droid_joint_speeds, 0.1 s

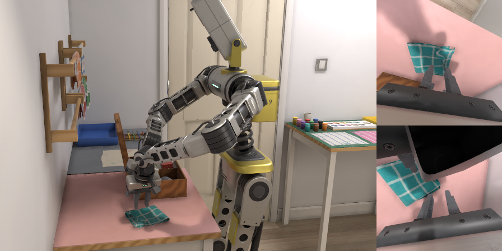R joints 60 -6 -89 72 40 -77 -16, 451 120 83, 35 7 -93, 93 12 36, 30. L joints 69 53 -98 97 86 -53 -40, 429 196 77, 4 -32 -95, 99 14 -1, 27. Torso joints 487. Base. Camera 572 1535 716, -22 -94 -25, -98 22 2

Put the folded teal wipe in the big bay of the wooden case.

[0.09, 0.12, 0.10, 0.41, 0.05, -0.29, 0.15, 0.73, -0.01, 0.04, -0.01, 0.09, -0.08, 0.03, 0.16, 0.76, 0.000, 0.000, 0.000, 0.00]
